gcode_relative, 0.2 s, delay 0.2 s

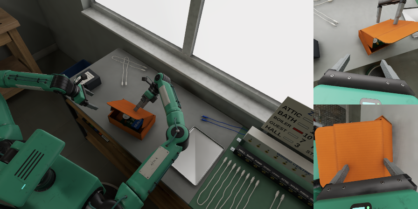R 619 -29 923, -67 34 -67, 73 8 -68, 109. L 486 182 1001, 41 -36 -84, -61 -79 4, 96. Base. Camera 47 -413 1888, 54 26 -80, 47 -88 4

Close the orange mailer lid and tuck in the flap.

T1 G91 G1 X0.1 Y-0.1 Z-0.8 A0.0 B0.0 C0.0 S110.0
T2 G91 G1 X6.1 Y-18.9 Z5.9 A0.5 B2.9 C-7.1 S110.0
